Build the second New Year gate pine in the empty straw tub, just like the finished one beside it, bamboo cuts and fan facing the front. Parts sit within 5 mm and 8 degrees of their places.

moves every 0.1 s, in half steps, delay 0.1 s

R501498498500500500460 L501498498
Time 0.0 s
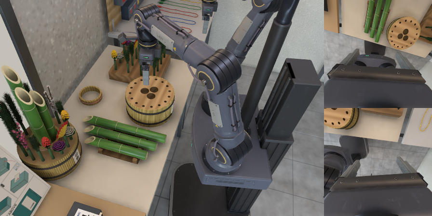C548 R560691557500600500508500600110e602621492 L495678452500600500508500600110e544621390

R494498492500500500460 L503498487
R480498480500498500460 L504500471500498500500
R462500461500496503460 L506498444500496500500
R441500446500494503460 L507496419502494501500
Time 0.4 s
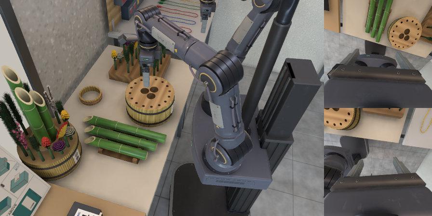C548 R557691555500600500507500600080e602621492 L495678448500600500507500600110e545621389

R425504437500492503463 L512496401502494501500
R414510435500490503500 L513496391500494500500
R410520439500490503500 L514496390499492502500
R409526446499490504500 L513496391499492502500
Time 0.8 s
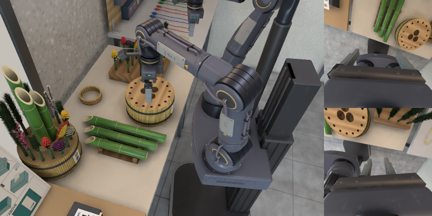C548 R540693542498600500501500600036e603622494 L497677426499600501502499600110e553620374

R409534455499490504500 L511496393500492500500
R407540461499490504500 L511496393500492500500
R406548468499490504500 L513494391497494500500
R405552475499492504500 L513494389497494500500
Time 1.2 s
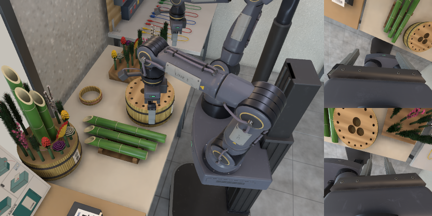C548 R520701532496600499494500600036e594621505 L500677403498600501496499600110e565622361

R405554478500492506500 L513496389500492500500
R408554480500492506500 L513496391500492500500
R409554479499490504500 L514496393499492502500
R408556480499490504500 L513496391499492502500
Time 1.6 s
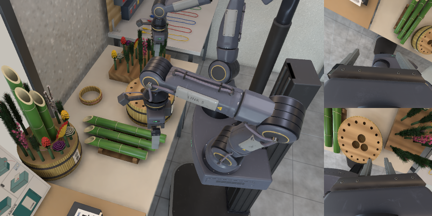C548 R499713528494600499487500599036e577623519 L502676379498600501491499600110e576625354

R408554480499492504500 L511496393499492502500
R407556482499492504500 L513496391499492502500
R410554482502490504500e407548533 L513502397497494500500e518508492
R408556480502490504500 L512510401499494502500
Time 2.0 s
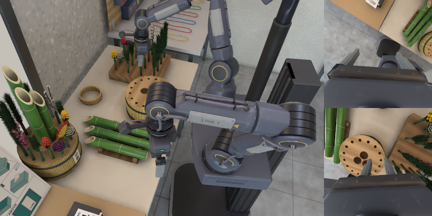C548 R479725523492600497480501598036e556631529 L505676355497600500485499599110e583627352

R408554480499492504500 L508520430499494502500
R408556480499492504500 L507528461
R410554482500492506500 L504524490
R408554480502490504500
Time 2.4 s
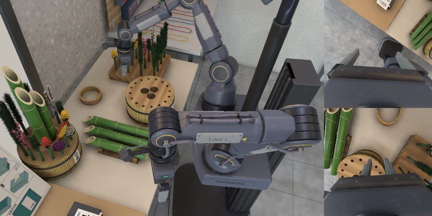C548 R459737518490599496474501597036e536643533 L506681343496600500482500598110e585628351

R408556480500490503500
R408556480499490504500
R408554480500492506500
R410552482500492506500
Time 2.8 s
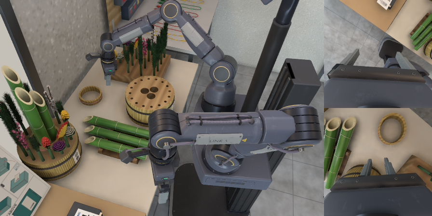C548 R438750514488599495467501594036e518658530 L506681343496600499482500598110e586628351

R414558483500492503500
R423562485500492503500
R445558489500494503500
R474544496500496503500
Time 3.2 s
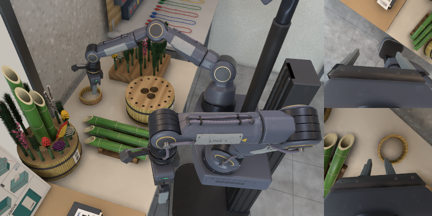C548 R421763509487599494462501592036e503677521 L506681343496600499482500598110e586628351

R493526502
R499508504
hold
hold
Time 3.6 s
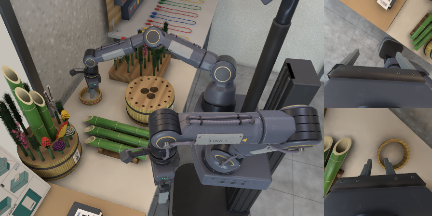C548 R418768509486599494461500592036e500684519 L506681343496600499482500598110e586628351

hold
hold
R503498500
R504498501 L504498501
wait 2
L503498500
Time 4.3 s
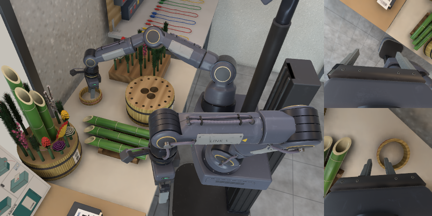C548 R418768510486599494461500592036e500684519 L506681343496600499482500598110e586628351

hold
R503500500
R501508498
R500522500
R500538500500498503500
R499546502
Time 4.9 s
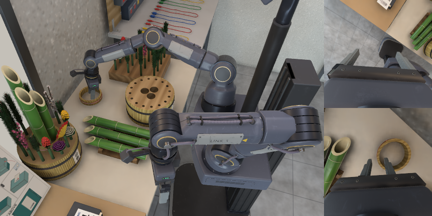C548 R418770509486599494461500592036e500685519 L506681343496600499482500598110e586628351

R500548500500500500500
R500544500
R502534501
R503526500
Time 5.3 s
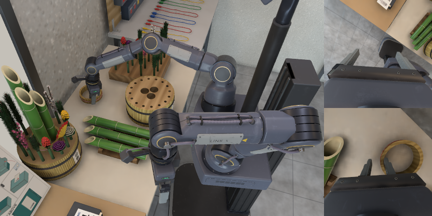C548 R418780509486599494460500592036e498692518 L506681343496600499482500598110e586628351

hold
R501502498
R501498498500500500471
hold
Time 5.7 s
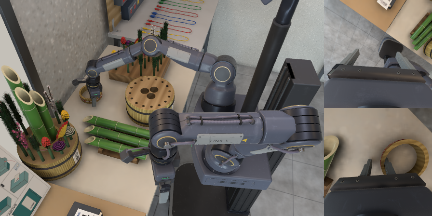C548 R418784510486599494460500592036e498694518 L506681343496600499482500598110e586628351

hold
hold
hold
hold
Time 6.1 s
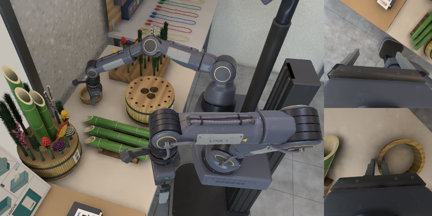C548 R418784509486599494460500592011e498695517 L506681343496600499482500598110e586628351

hold
hold
R502490501499500502497
R502480501
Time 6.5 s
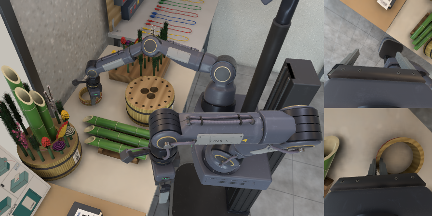C548 R418784509486599494460500592008e498694518 L506681343496600499482500598110e586628351

R502468501e503486508
R503460500
R502452501
R504446501
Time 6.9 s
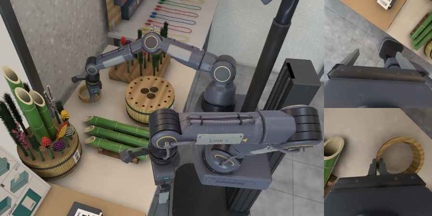C548 R418778509485599493460500592007e499691519 L506681343496600499482500598110e586628351

R515436498
R529432494
R553434488
R575442484
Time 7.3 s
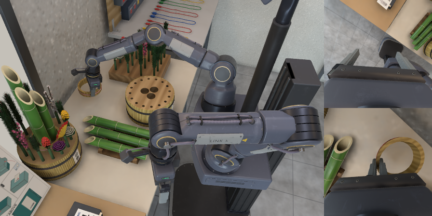C548 R421765509485599494460500592007e502680521 L506681343496600499482500598110e586628351

R588448482
R592452480
R589456480e558430516
R592458480e560434513
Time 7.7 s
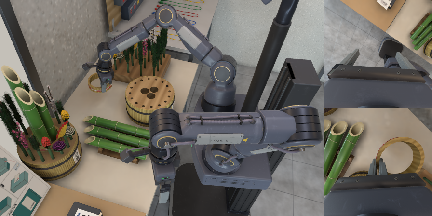C548 R438754505485599494460500592007e514660526 L506681343496600499482500598110e586628351

R592460480e560438507
R596460478e564438503
R595466480e565444499
R598470479e566448497
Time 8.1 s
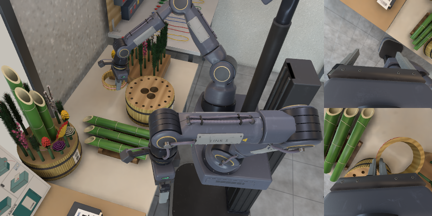C548 R458745500485599494461500592007e528646528 L506681343496600499482500598110e586628351

R598476477e566454494
R599482478
R599490478
R598496477
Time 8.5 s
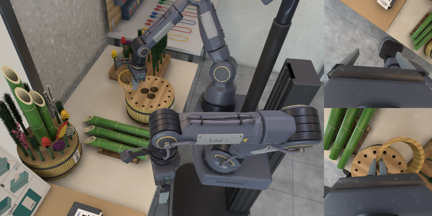C548 R479740495485599494461500592007e543635527 L506681343496600499482500598110e586628351

R591510479
R580520482
R549526490
R522528496
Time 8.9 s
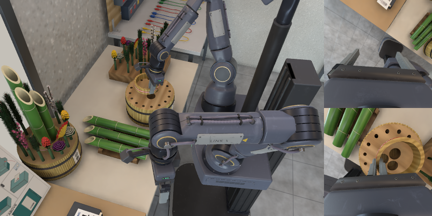C548 R498742491485599494460500592007e554629524 L506681343496600499482500598110e586628351

R507518498
R503506500
hold
hold
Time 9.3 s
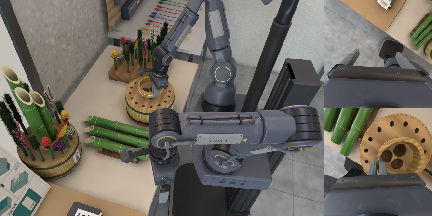C548 R501746490485599493460500592007e552630524 L506681343496600499482500598110e586628351

R502510501
R500520503501500498500
R502524501
R502520501
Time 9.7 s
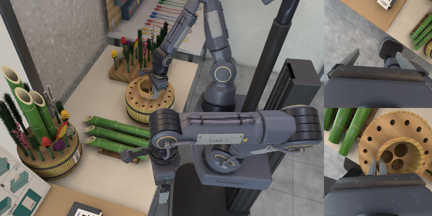C548 R501749490486599494460500592007e549631524 L506681343496600499482500598110e586628351

R503514500
hold
hold
R500500500500500500521
hold
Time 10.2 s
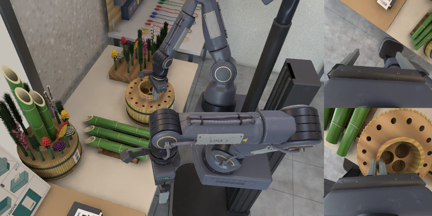C548 R501751490486599494461500592007e546632524 L506681343496600499482500598110e586628351

hold
hold
hold
R503490500
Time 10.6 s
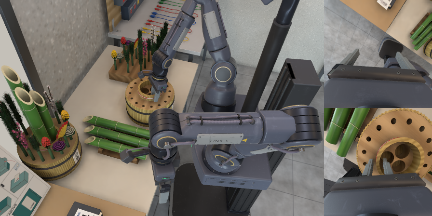C548 R501752490486599494461500592028e546632524 L506681343496600499482500598110e586628351

R502482501
R502470501
R502462501
R502452501
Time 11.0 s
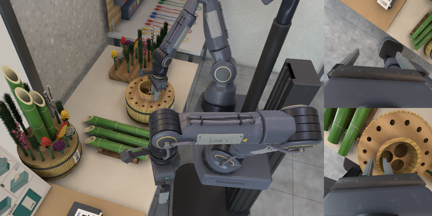C548 R501748490486599494460500592028e549630524 L506681343496600499482500598110e586628351

R501446498500500500520
R498438493501504498500
R493430481503508497500
R481428462502510494500
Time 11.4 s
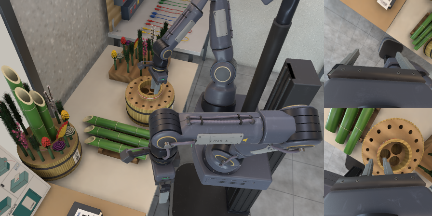C548 R500736490486599495462500592028e559627523 L506681343496600499482500598110e586628351

R468432445502512491500
R460436436502514491500
R462440434502514491500
R465436440501512493500e451510486
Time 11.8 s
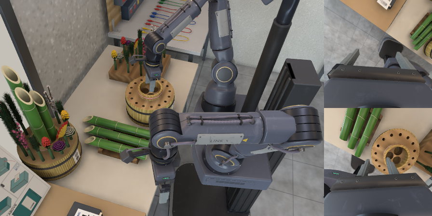C548 R494722479491600498470500595048e556626520 L506681343496600499482500598110e586628351

R473436452502510494500
R484446473501508496500
R495464490
R498480499500502500500
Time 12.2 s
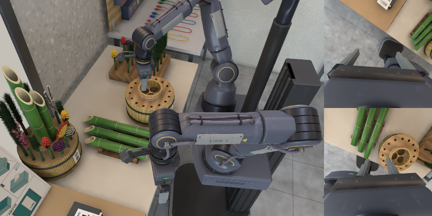C548 R488709469496600500477499597048e548628517 L506681343496600499482500598110e586628351

R502492501
hold
hold
hold
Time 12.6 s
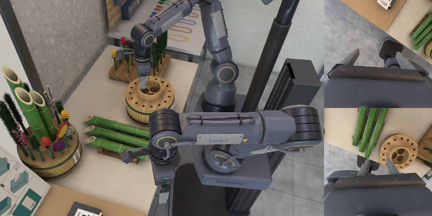C548 R487706468496600500478499598048e548627516 L506681343496600499482500598110e586628351

hold
B499497501
B496488505
B492475510
B488462514
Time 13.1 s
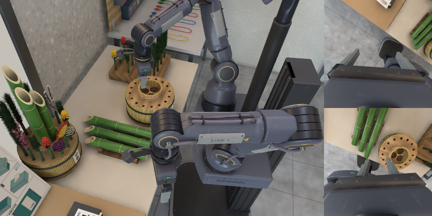C548 R488706470497600500477499597048e549627518 L508681344497600500481500598110e587628353

B484452517
B482445520
B481441522
B482443522
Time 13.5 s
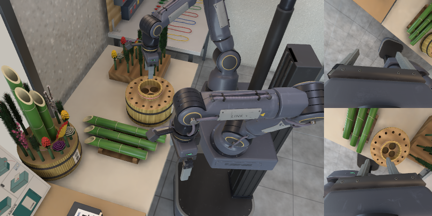C548 R496706486496600500472499596048e553627535 L522681362496600499476500597110e599628372

R500500497 B483446521
B486454518
B489464513
B492476509
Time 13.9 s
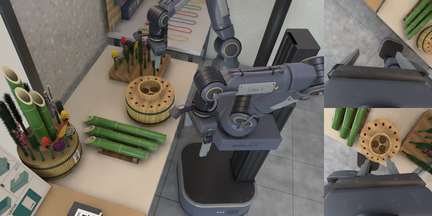C548 R501706503496600499466500594048e555628555 L535681380496600499470500595110e612628396

B496488504
hold
hold
hold
